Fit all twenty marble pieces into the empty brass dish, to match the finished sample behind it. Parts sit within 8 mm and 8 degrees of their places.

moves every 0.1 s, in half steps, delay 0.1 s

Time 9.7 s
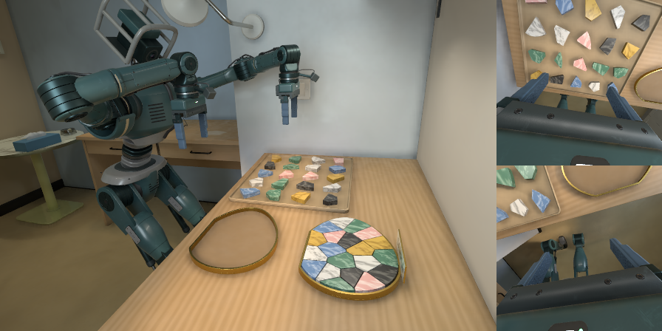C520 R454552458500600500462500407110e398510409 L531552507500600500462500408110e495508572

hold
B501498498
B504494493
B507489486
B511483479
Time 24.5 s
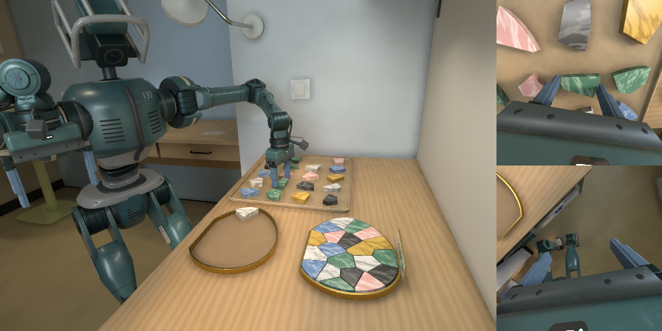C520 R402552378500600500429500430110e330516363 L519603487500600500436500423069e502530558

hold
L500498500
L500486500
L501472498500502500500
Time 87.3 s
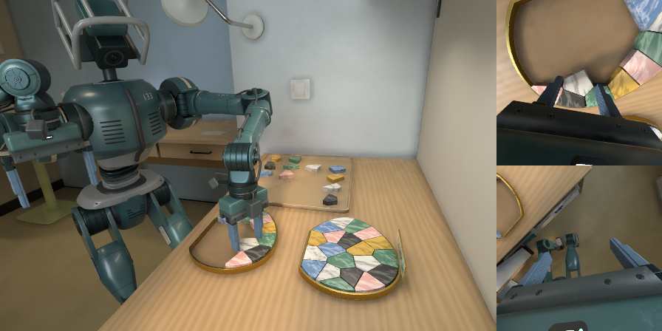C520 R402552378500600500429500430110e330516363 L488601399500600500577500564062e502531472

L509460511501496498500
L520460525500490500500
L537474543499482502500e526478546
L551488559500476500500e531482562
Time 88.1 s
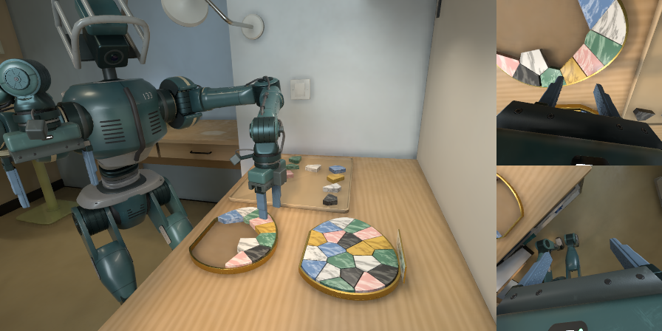C520 R402552378500600500429500430110e330516363 L508593422501600499551500586058e513524497

L573500589500464500500e514498590
L575500590502464501500e508500582
L575500590502462501500e503502578
L573500589500462500500e499506579
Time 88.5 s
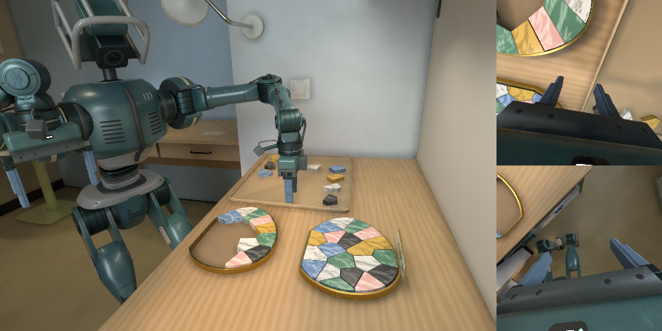C520 R402552378500600500429500430110e330516363 L525593442501600499524500597058e515525516

L573500589500464500500e496502570
L575502590500464500500
L574500587500464500500
L575500590500462500500
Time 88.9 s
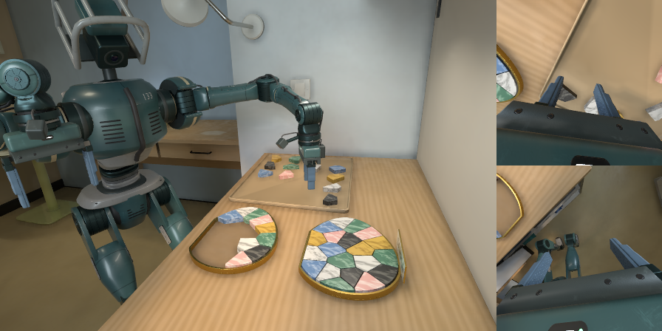C520 R402552378500600500429500430110e330516363 L542593462501600499496501600058e513526531

L575500590500462500500
L573502589502464501500
L569508584502466501500e490500526
L563516574501468498500e495500515
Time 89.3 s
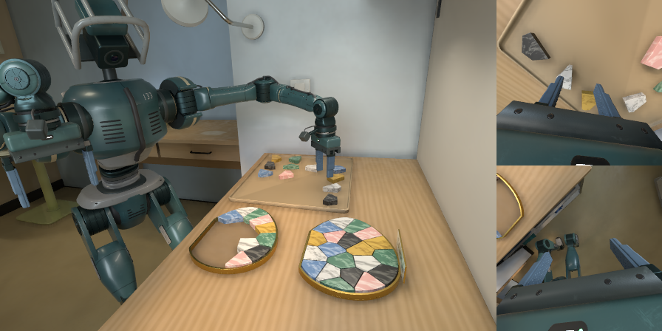C520 R402552378500600500429500430110e330516363 L558593481500600500468500595058e511527539

L551520559501474498500
L537520545500482500500
L523518528500490500500
L510514514501494498500
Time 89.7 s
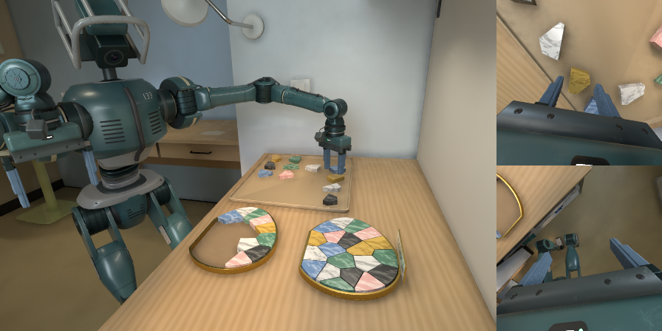C520 R402552378500600500429500430110e330515363 L567598491500600499455501589058e511529540

hold
L502502501
hold
hold
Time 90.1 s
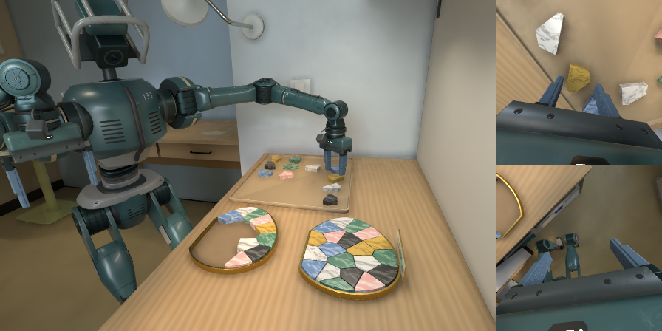C520 R402552378500600500429500430110e330515363 L568599492501600500453501588058e511529540

L500514500
L500526500501498502500
L502524501
L501512498500500500496
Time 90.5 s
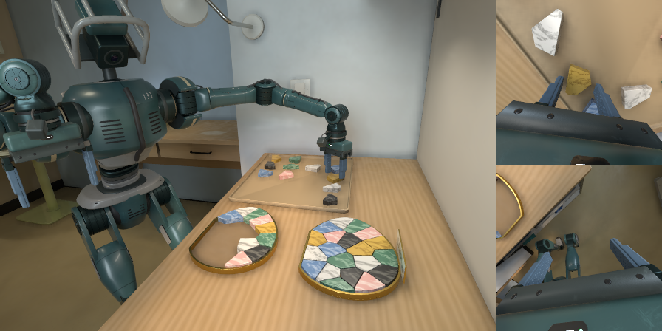C520 R402552378500600500429500430110e330515363 L568603492500600500453500588058e512530539

hold
L500502500500500500496
hold
L500500500500500500496
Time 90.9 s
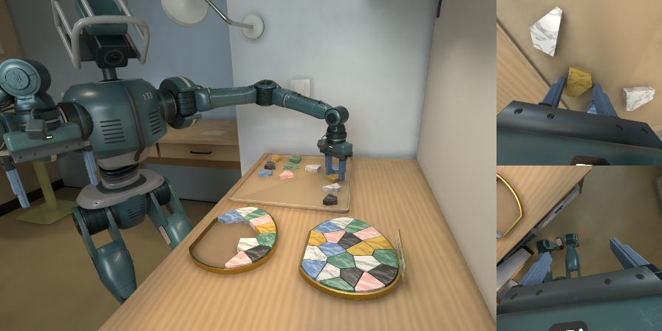C520 R402552378500600500429500430110e330515363 L568603492500600500453500588052e512531539

hold
L500500500500500500496
L500500500
L500500500500500500496
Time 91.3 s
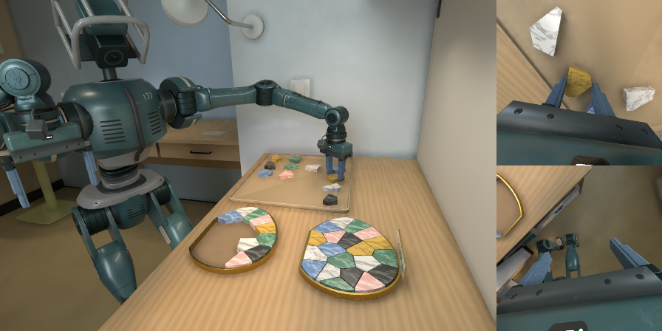C520 R402552378500600500429500430110e330515363 L568603492500600500453500588045e512531539

hold
L500498500
L500486500
L499470498500498500500
L491460489500488500500
L480460477500476500500
